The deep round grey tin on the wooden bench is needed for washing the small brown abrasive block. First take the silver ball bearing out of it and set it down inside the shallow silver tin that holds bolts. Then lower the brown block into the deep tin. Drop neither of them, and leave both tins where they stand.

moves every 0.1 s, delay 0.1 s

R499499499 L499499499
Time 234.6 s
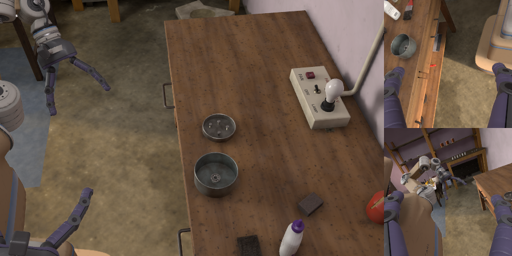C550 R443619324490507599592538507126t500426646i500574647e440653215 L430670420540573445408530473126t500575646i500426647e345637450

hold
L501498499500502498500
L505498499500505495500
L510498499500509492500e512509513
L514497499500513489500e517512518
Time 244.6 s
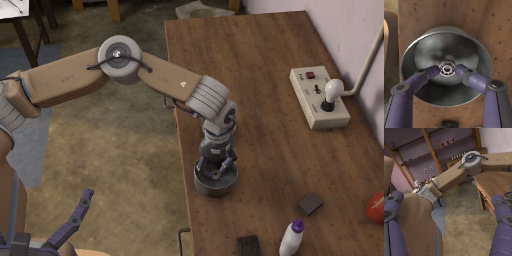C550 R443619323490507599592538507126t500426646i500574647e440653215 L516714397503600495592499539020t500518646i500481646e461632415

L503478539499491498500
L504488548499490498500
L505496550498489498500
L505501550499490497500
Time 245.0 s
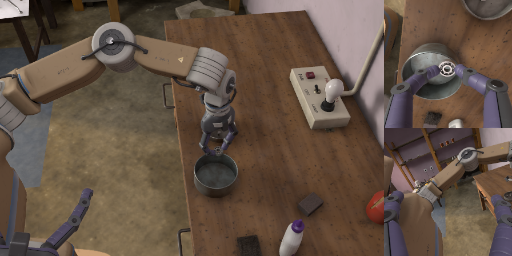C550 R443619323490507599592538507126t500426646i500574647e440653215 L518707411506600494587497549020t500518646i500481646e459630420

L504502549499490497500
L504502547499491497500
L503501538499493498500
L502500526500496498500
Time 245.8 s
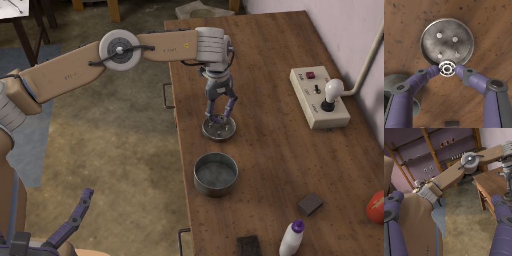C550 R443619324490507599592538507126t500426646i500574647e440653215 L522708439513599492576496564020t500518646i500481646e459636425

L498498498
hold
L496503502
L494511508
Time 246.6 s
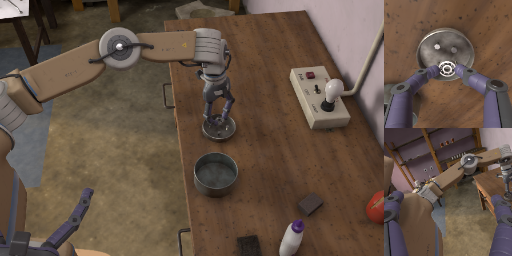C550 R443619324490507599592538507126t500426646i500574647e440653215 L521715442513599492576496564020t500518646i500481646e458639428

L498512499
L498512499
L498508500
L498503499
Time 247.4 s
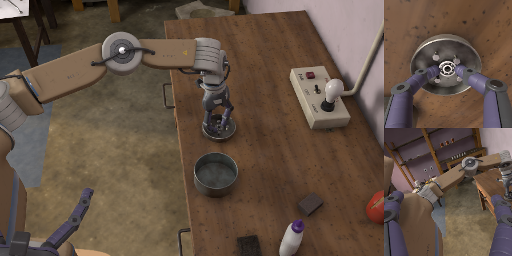C550 R443619324490507599592538507126t500426646i500574647e440653215 L521722442513599493576495564020t500518646i500481646e458643429

hold
L497498498
hold
hold
hold
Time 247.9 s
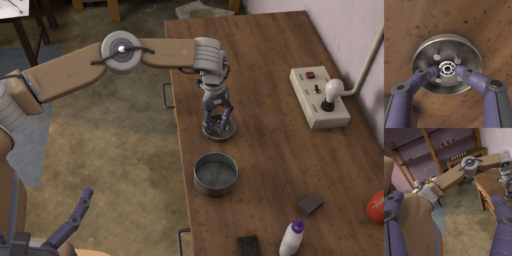C550 R443619324490507599592538507126t500426646i500574647e440653215 L520722442512599493576495564020t500518646i500481646e458643430

L498499499t500497499i500504499
L498500499t500499500i500501500
Lt500502500i500498500
L497498499t500504500i500496500
L497490499
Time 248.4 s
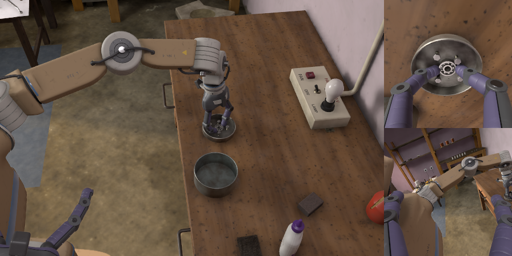C550 R443619323490507599592538507126t500426646i500574647e440653215 L521722442512599493576495564023t500520647i500480646e458643430

L498480499
L500469496501503499500t500502500i500499500
L501464493502506497500
L503466490503511495500
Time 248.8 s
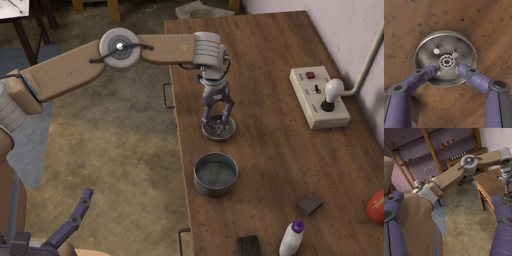C550 R443619324490507599592538507126t500426646i500574647e440653215 L521714441513599493578494562029t500523646i500477646e457636429

L504471488505514493500e493484503
L507477484506516492500e494488503
L508479482506516492500e495491503
L509481481507517492500
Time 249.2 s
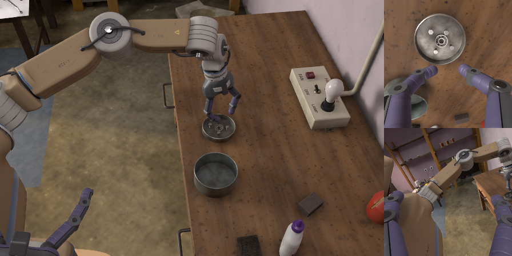C550 R443619323490507599592538507126t500426646i500574647e440653215 L524704437521598496586484548030t500524646i500477646e454631431

L510483480508516493500
L511484479508516493500
L511484479508516493500
L511484479508516493500
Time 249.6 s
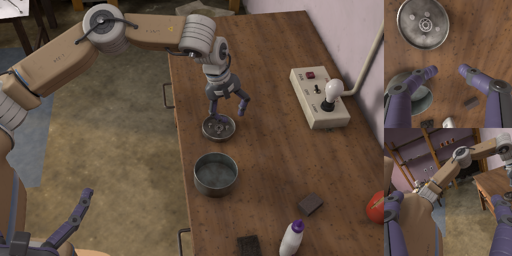C550 R443619323490507599592538507126t500426646i500574647e440653215 L529697429530595500592471524030t500524646i500477646e452627431

L512485479508516493500
L512486479509515493500
L512485479510516493500
L512485479510515493500e505498488
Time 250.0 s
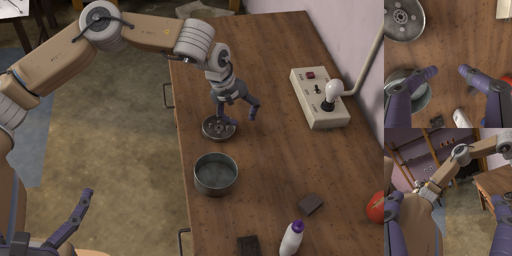C550 R443619323490507599592538507126t500426646i500574647e440653215 L535691419541591504591459495030t500524646i500477646e452623427

L511487479510515494500e507501487
L512489479511514494500e508503486
L513488478511515494500
L513490477511514494500
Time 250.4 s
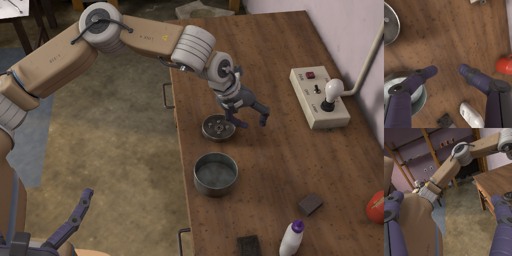C550 R443619323490507599592538507126t500426646i500574647e440653215 L540686412549587507585455473030t500524646i500477646e454622424

L513491477512514494500
L513493477513514494500
L513494477513514494500
L514496477513513495500
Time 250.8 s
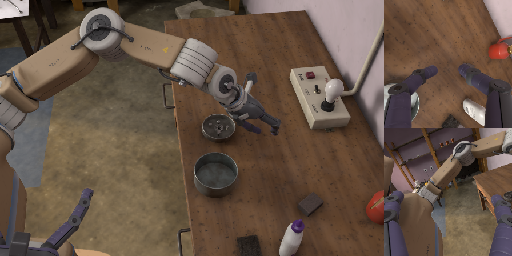C550 R443619323490507599592538507126t500426646i500574647e440653215 L547683402559580511571455446030t500524646i500477646e456621415

L514496477513513495500
L513496477513513495500e510509477
L513496477514512495500e508511478
L513497477514512495500e509513477
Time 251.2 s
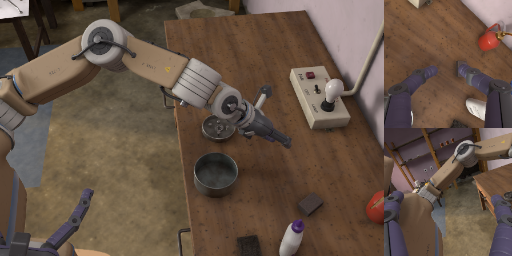C550 R443619323490507599592538507126t500426646i500574647e440653215 L553682392566574514557463426030t500524646i500477646e459623406

L514496476515512495500e508514474
L514497478515511495500e508515472
L514496477515511495500e506515472
L514496476515511495500e506517469
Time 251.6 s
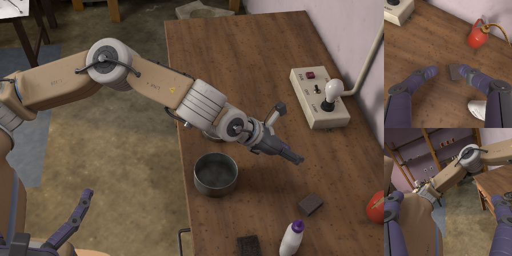C550 R443619323490507599592538507126t500426646i500574647e440653215 L559681384572567517543475413030t500524646i500477646e461627399

L514496475515510496500e504521464
L514496478511507497500e502525461
L510496483506503498500
L505498490502501499500
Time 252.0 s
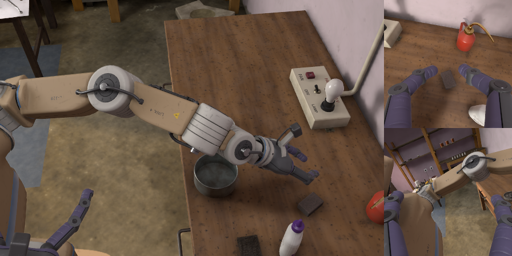C550 R443619323490507599592538507126t500426646i500574647e440653215 L566679373578559519530492405030t500524646i500477646e462636381

hold
hold
hold
hold
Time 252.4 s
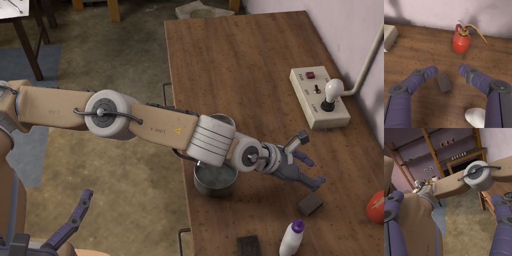C550 R443619323490507599592538507126t500426646i500574647e440653215 L567679371578559520529493405030t500524646i500477646e461638377

hold
L499498507t500512499i500488500
L501498513t500514499i500486500
L502499515t500511500
L502499514
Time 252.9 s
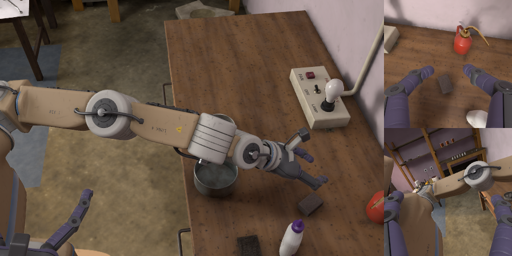C550 R443619323490507599592538507126t500426646i500574647e440653215 L568679373579559520529493405048t500533646i500469647e462639378

hold
hold
L496499502
L496499502
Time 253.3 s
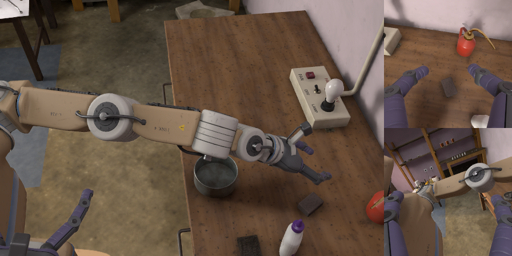C550 R443619323490507599592538507126t500426646i500574647e440653215 L570679376579559520529493405058t500538646i500463646e462640377

hold
R499503501e501506500 L496505501e502504504
R500510501e503513500 L497513501e504508509
R501519501e505522500 L497522502e506513513
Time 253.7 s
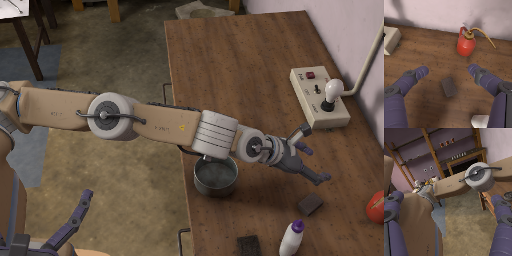C550 R443621323490507599592538507126t500426646i500574647e440655215 L570682376579559520529493405058t500538646i500463646e463641379

R502525501500500501500e505528500 L497526502e507517513
R504531500500500502500e504533499 L497527502500500500500e507519512
R507532500500500503500e504534499 L497526502e506521509
R508528500500500503500e504531499 L497522501e506520507
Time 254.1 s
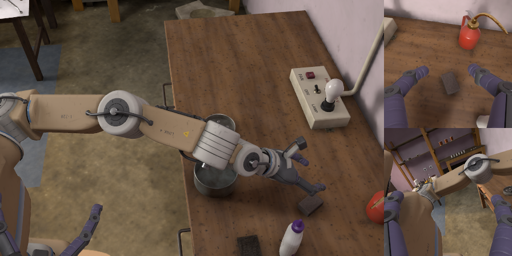C550 R446634323490507599591541507126t500426646i500574647e442668215 L570694376578559520529493405058t500538646i500463646e465647385

R507525500500500503500e505529500 L497519501e505519506
R507527500500500503500e505530500 L497520501e505520505
R508527500500500503500e505530500 L498519501e505521505
R508526500500500503500e505530500 L498518501e505520504
